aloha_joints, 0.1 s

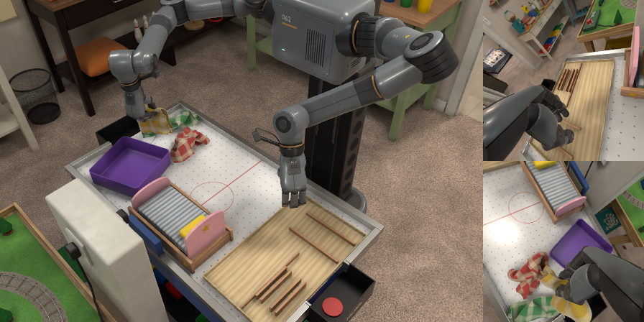R joints 55 67 -52 97 86 -97 19, 527 -299 192, -64 -24 -73, 67 27 -69, 0, tips 15 36 124, 24 52 125, 6 52 126, -13 48 121. L joints 104 78 -125 133 63 -68 132, 488 241 150, -13 -16 -98, -62 -76 21, 24, tips 17 -26 124, 25 -67 125, 6 -67 125, -14 -68 121. Torso joints 631. Base. Camera 1137 750 1070, -50 -52 -69, -70 72 -4
[1.814, 1.355, -2.176, 2.318, 1.092, -1.182, 2.299, 0.25, 0.017, -0.026, 0.124, 0.025, -0.067, 0.125, 0.006, -0.067, 0.125, -0.014, -0.068, 0.121, 0.967, 1.161, -0.910, 1.695, 1.494, -1.694, 0.325, 0.00, 0.015, 0.036, 0.124, 0.024, 0.052, 0.125, 0.006, 0.052, 0.126, -0.013, 0.048, 0.121, 0.631, 0.000, 0.000, 0.000]

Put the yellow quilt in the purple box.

[1.814, 1.356, -2.176, 2.318, 1.092, -1.182, 2.298, 0.26, 0.017, -0.026, 0.124, 0.025, -0.067, 0.125, 0.006, -0.068, 0.125, -0.015, -0.068, 0.121, 0.974, 1.151, -0.913, 1.641, 1.480, -1.690, 0.324, 0.00, 0.020, 0.065, 0.112, 0.022, 0.034, 0.118, 0.006, 0.042, 0.121, -0.013, 0.048, 0.121, 0.631, 0.000, 0.000, 0.000]
